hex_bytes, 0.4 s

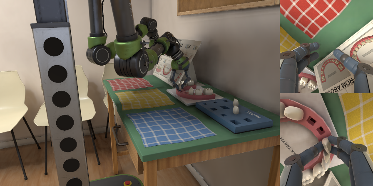R 193 307 1073, 0 100 1, -100 0 7, 5, tips 0 -12 145, 12 11 146, -12 10 146. L 86 224 1348, 0 100 0, 55 0 84, 28, tips 0 23 145, 12 -22 146, -12 -22 147. Base. Camera 1147, -1 30 95, 100 4 0

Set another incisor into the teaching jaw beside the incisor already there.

8037FB851800800800FFF800800800800800800800800800800800800800800800C5F800800800800800800800800800800800800
